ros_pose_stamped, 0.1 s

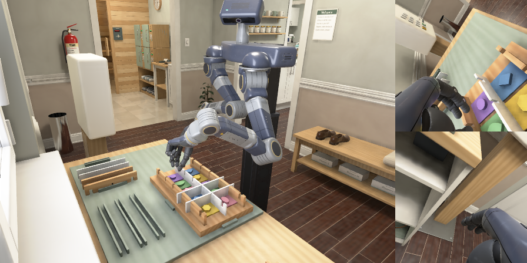R 211 -240 786, 0 0 -100, 100 0 0, 96, tips 15 -12 123, 21 106 124, 4 106 125, -13 107 122, -28 104 102. L 446 332 976, 31 5 -95, -23 97 -3, 18, tips 15 -30 124, 24 -64 126, 6 -63 126, -10 -40 66, -21 -40 59. Base. Camera 656 1145 1448, -31 -87 -37, -94 33 1
right_pose: {position: {x: 0.2115, y: -0.2401, z: 0.7857}, orientation: {x: -0.708, y: -0.706, z: 0.001, w: 0.001}}
right_gripper: {position: 0.0960}
right_thumb: {thumb_x: 0.0150, thumb_y: -0.0121, thumb_z: 0.1231}
right_index: {index_x: 0.0211, index_y: 0.1057, index_z: 0.1242}
right_middle: {middle_x: 0.0039, middle_y: 0.1063, middle_z: 0.1253}
right_ring: {ring_x: -0.0125, ring_y: 0.1067, ring_z: 0.1216}
right_little: {little_x: -0.0281, little_y: 0.1044, little_z: 0.1022}
left_pose: {position: {x: 0.4462, y: 0.3324, z: 0.9765}, orientation: {x: -0.115, y: 0.981, z: 0.005, w: 0.158}}
left_gripper: {position: 0.0183}
left_thumb: {thumb_x: 0.0150, thumb_y: -0.0302, thumb_z: 0.1244}
left_index: {index_x: 0.0240, index_y: -0.0636, index_z: 0.1258}
left_middle: {middle_x: 0.0058, middle_y: -0.0634, middle_z: 0.1256}
left_ring: {ring_x: -0.0096, ring_y: -0.0401, ring_z: 0.0658}
left_little: {little_x: -0.0215, little_y: -0.0395, little_z: 0.0593}
base: {forward: 0.0000, left: 0.0000, turn_left: 0.000}

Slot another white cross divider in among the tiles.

right_pose: {position: {x: 0.2112, y: -0.2399, z: 0.7859}, orientation: {x: -0.708, y: -0.706, z: 0.001, w: 0.001}}
left_pose: {position: {x: 0.4848, y: 0.2964, z: 0.9762}, orientation: {x: -0.118, y: 0.980, z: 0.005, w: 0.159}}
left_gripper: {position: 0.0186}
left_thumb: {thumb_x: 0.0147, thumb_y: -0.0294, thumb_z: 0.1244}
left_index: {index_x: 0.0239, index_y: -0.0644, index_z: 0.1258}
left_ring: {ring_x: -0.0097, ring_y: -0.0403, ring_z: 0.0655}
left_little: {little_x: -0.0211, little_y: -0.0396, little_z: 0.0587}
base: {forward: -0.0002, left: 0.0000, turn_left: 0.000}
